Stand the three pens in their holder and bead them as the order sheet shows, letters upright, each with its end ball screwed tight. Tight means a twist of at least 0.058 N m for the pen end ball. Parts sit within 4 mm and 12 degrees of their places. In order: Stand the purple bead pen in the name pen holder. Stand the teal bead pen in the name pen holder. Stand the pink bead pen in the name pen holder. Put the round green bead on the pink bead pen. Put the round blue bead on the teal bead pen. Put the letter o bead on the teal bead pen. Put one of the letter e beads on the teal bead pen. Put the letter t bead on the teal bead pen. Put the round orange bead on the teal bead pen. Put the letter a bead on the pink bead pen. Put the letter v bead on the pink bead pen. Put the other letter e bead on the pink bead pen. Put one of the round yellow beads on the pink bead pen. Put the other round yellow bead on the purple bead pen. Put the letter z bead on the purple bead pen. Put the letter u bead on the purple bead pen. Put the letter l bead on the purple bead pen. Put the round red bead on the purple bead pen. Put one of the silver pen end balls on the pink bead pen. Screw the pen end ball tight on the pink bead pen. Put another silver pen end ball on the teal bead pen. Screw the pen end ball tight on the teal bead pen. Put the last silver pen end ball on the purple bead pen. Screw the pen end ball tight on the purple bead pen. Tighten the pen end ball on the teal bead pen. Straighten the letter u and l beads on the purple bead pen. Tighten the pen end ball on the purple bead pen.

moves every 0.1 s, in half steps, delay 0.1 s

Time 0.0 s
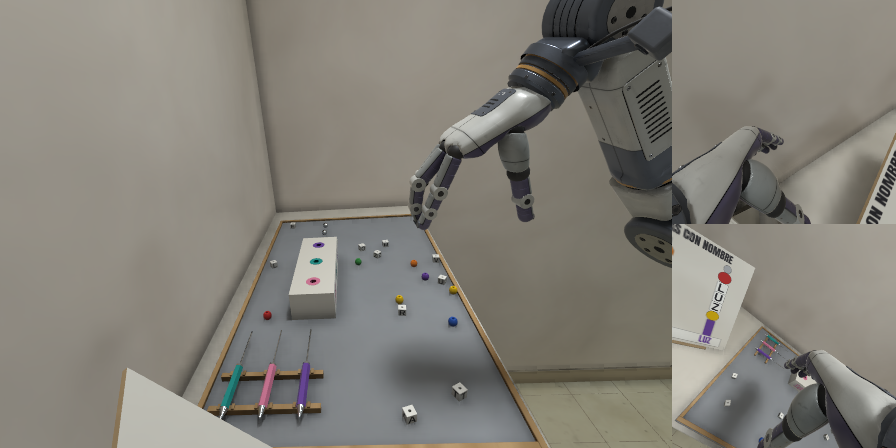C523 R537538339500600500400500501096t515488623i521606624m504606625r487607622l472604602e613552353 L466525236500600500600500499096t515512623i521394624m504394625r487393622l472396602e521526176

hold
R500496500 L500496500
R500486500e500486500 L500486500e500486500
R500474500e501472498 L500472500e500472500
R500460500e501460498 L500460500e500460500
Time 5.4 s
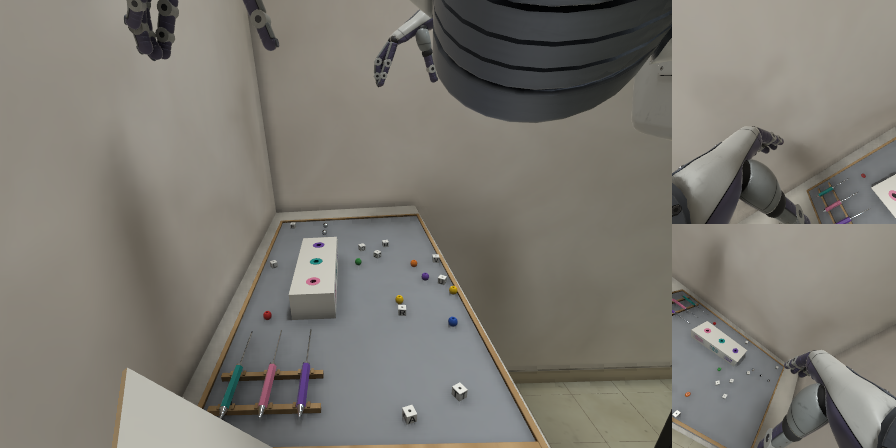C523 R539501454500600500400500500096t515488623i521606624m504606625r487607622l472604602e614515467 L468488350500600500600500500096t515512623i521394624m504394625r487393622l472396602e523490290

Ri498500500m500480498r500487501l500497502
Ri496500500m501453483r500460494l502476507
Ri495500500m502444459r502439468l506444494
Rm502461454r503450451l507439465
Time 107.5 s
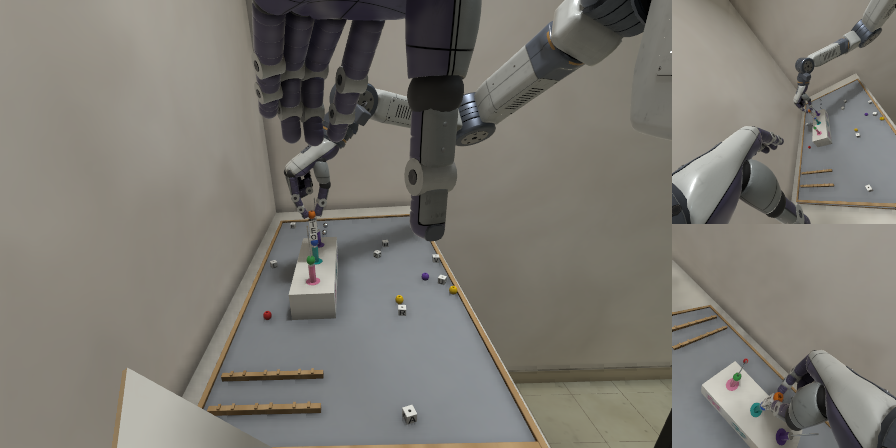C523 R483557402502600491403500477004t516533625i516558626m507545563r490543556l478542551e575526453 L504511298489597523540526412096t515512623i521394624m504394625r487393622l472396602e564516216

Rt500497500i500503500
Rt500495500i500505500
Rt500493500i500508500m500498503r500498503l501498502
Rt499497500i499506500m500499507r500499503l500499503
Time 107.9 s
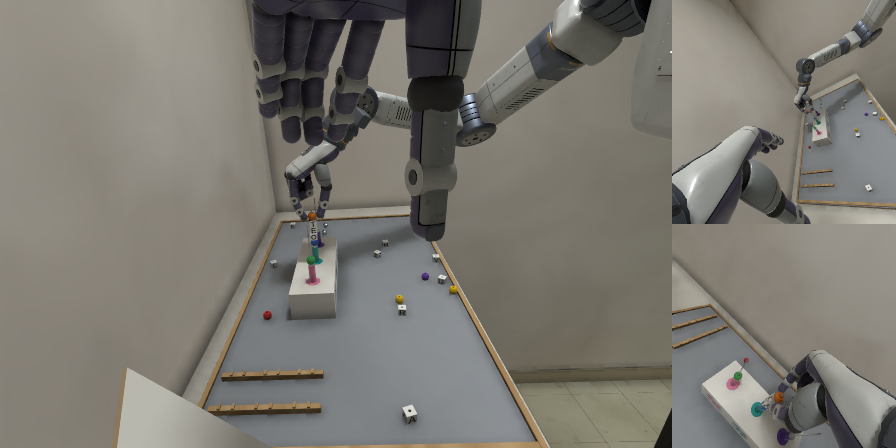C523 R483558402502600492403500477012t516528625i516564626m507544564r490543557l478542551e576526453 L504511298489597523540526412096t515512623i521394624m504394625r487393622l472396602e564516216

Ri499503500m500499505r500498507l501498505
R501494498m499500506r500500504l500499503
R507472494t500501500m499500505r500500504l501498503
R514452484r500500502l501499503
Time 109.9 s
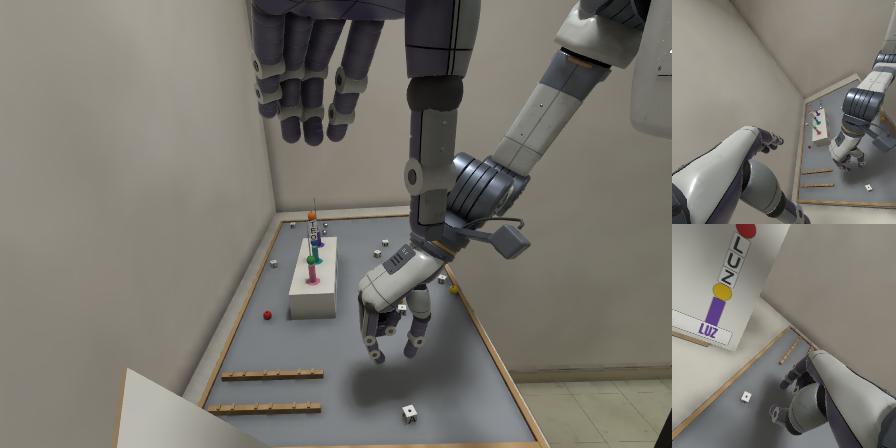C523 R514583328502600492402500482013t515527625i515567626m506543574r490540566l479539559e576554409 L504511298489597523540526412096t515512623i521394624m504394625r487393622l472396602e564516216

R511520466
R503506491
hold
hold
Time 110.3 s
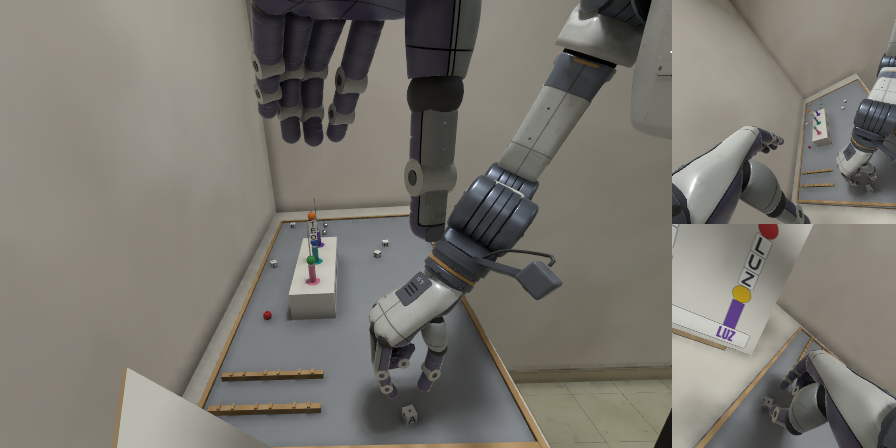C523 R516585324501600492402500482013t515527625i515567626m506543574r490540566l479539559e577555405 L504511298489597523540526412096t515512623i521394624m504394625r487393622l472396602e564516216

hold
hold
R501524498500492500500
R503544497500484500500
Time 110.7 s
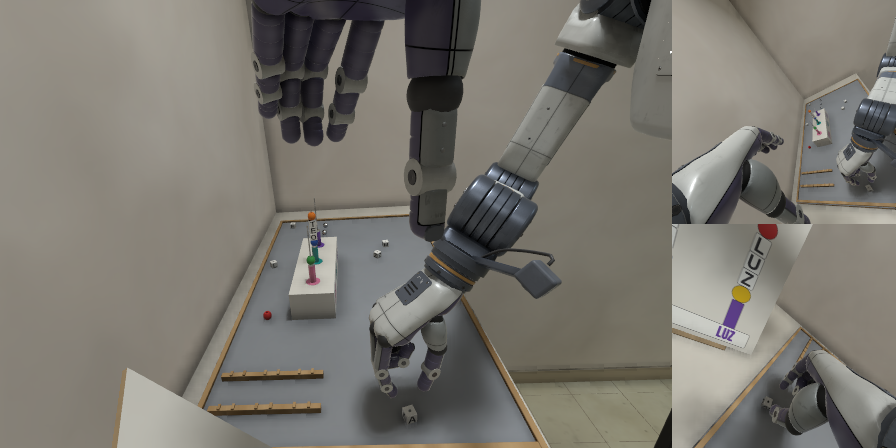C523 R516587323502600491402500480013t515527625i515567626m506543574r490540566l479539559e577555406 L504511298489597523540526412096t515512623i521394624m504394625r487393622l472396602e564516216

R503546497500488500500
R501534496t500506500i501494500
R501520498500498500500
R501510498i501493500
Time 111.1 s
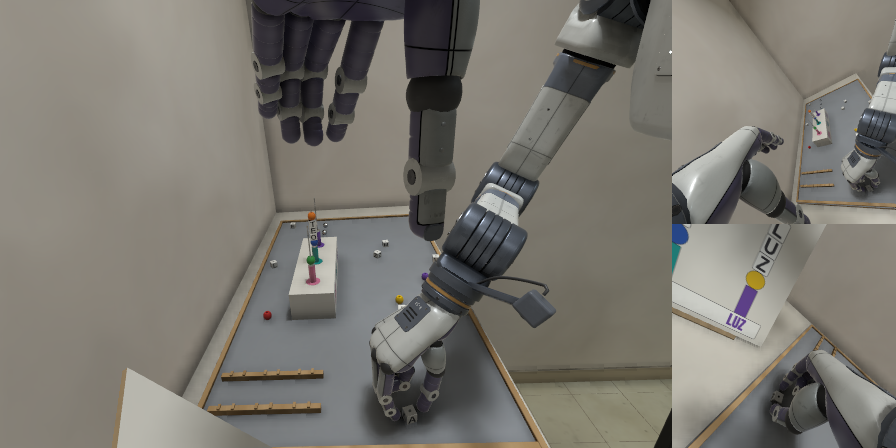C523 R516595323502600492403500474007t515531625i516563626m506543574r490540566l479539559e578555407 L504511298489597523540526412096t515512623i521394624m504394625r487393622l472396602e564516216

R500504500t500505500i500493500
Rt500505500i500494500
Rt500502499i500496499
Rt500506498i501493497m500500499r500500499l500501499
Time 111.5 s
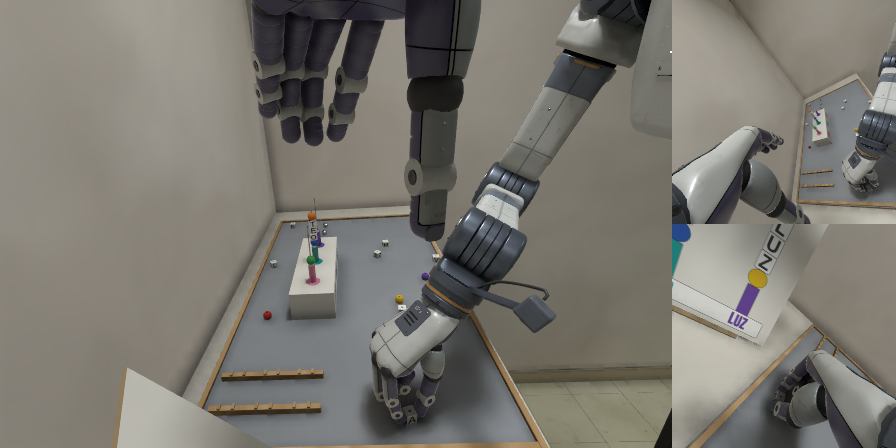C523 R516595323502600492403500474003t515533625i516559627m506543574r490540566l479539559e578555407 L504511298489597523540526412096t515512623i521394624m504394625r487393622l472396602e564516216

R499498502t501510496i502489495m500500497r500500497l501501498
R497478509t501513496i502488496l501501497
R492454521500502500500m500500497r500500497
R486442544500506500500m500500497r500500497l500500498e486488533
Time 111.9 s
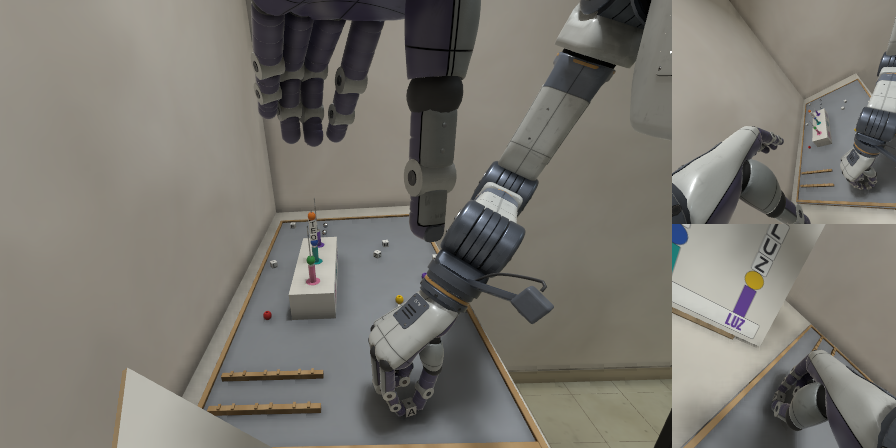C523 R516590325502600492403500475002t515534624i516558626m506543571r490540563l479540556e577555408 L504511298489597523540526412096t515512623i521394624m504394625r487393622l472396602e564516216

R478440565500508500500i502488496m500500497r500500497l500500498e487482546
R475440574500508500500e490480552
R475442574500510500500m500500497r500500497l500501498e490480550
R475442574500510500500
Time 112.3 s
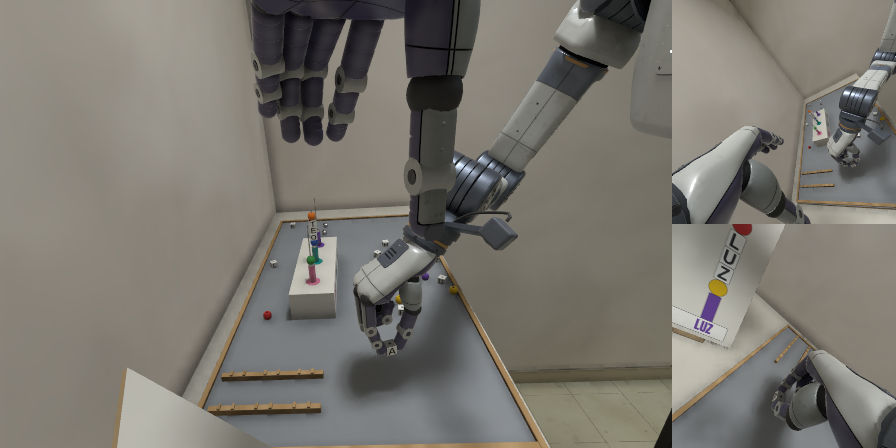C523 R511577340501600491402500481002t515534624i516558626m506544568r490540560l479540554e575551419 L504511298489597523540526412096t515512623i521394624m504394625r487393622l472396602e564516216

R475440574500510500500m500500497r500501497l500501498
R476440572501508498500
R475442574501508498500m500500497l500501498
R472444575500510500500r500501499
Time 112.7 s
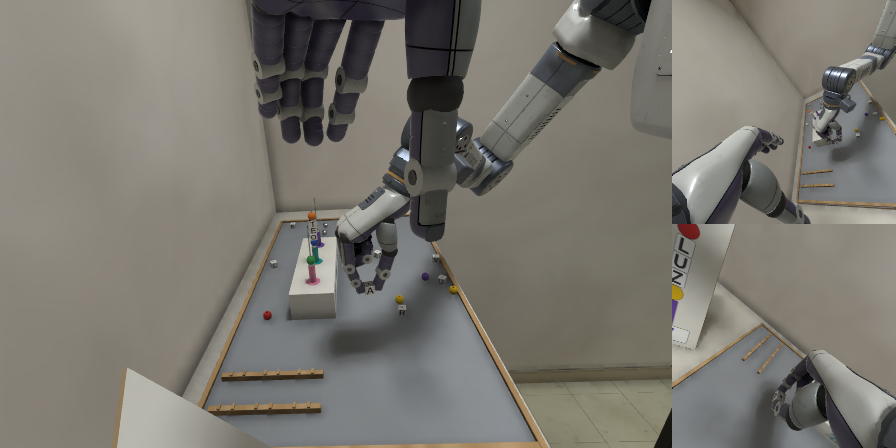C523 R505564356501600491401500488002t515534624i516558626m506544565r490541557l478541552e573545429 L504511298489597523540526412096t515512623i521394624m504394625r487393622l472396602e564516216

R470446574500510500500
R466450575500510500500m500501499r500501499
R459456577500510500500
R451466576501510498500
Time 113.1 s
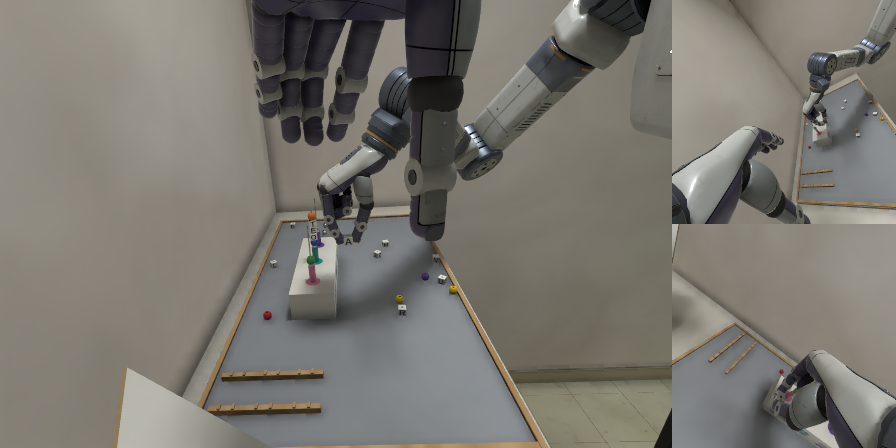C523 R498553373500600491400500496002t515534624i516558626m506545563r490542556l478542551e571539437 L504511298489597523540526412096t515512623i521394624m504394625r487393622l472396602e564516216

R445474575502510501500e486468531
R447486564502508501500e488474526
R456496545500506500500
R474500525
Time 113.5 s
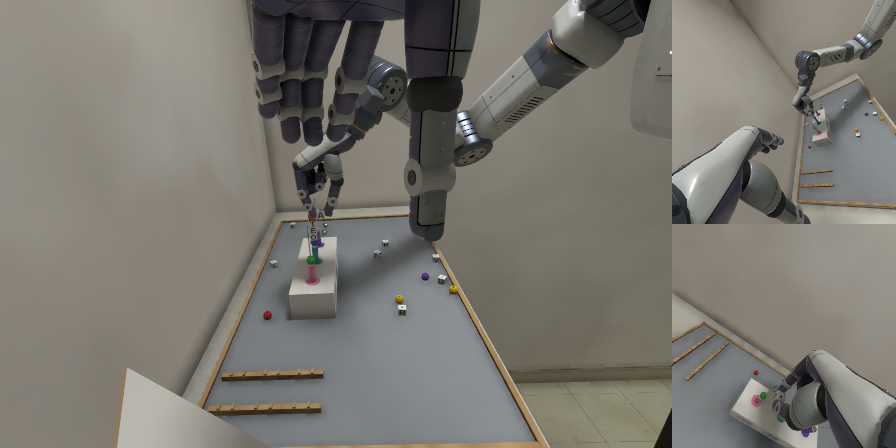C523 R487550386500600491400500502003t515534624i516558626m506545563r490542556l478542551e568534442 L504511298489597523540526412096t515512623i521394624m504394625r487393622l472396602e564516216

hold
hold
hold
R500500500
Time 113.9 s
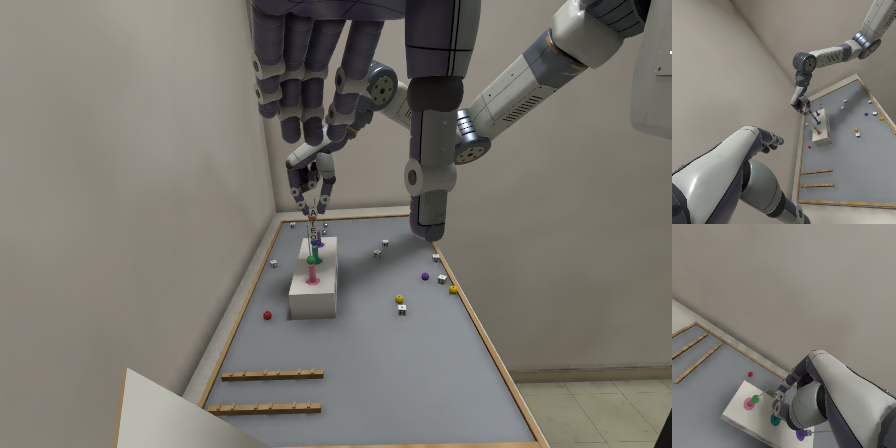C523 R486550387500600491400500502003t515534624i516558626m506545563r490542556l478542551e568534442 L504511298489597523540526412096t515512623i521394624m504394625r487393622l472396602e564516216

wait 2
R490502488500490500500
R481504476500480500500
R484510479500482500500
R492516488500490500500
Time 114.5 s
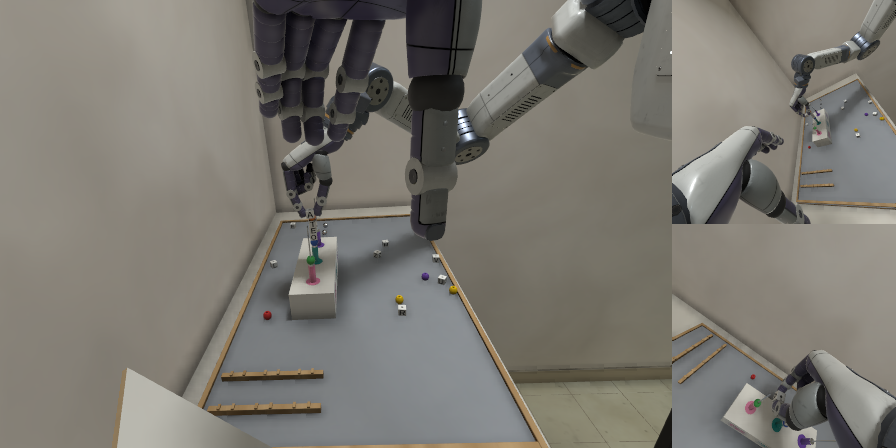C523 R484550384501600491400500493003t515534624i516558626m506545563r490542556l478542551e566533441 L504511298489597523540526412096t515512623i521394624m504394625r487393622l472396602e564516216

R497514497500496500500
R500510500500498500500
R500508500
R500510500
